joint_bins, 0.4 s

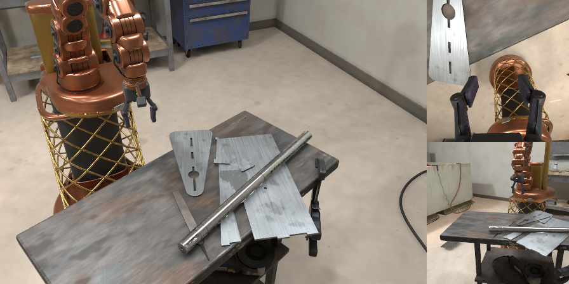R joints -9 9 -5 23 11 22 12, 531 125 961, -1 0 -100, -5 -100 0, 68. Torso joints 552. Camera 1507 -58 1612, -73 32 -60, 40 92 0

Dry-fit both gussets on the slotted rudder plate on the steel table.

130 146 119 111 133 133 157 110 128
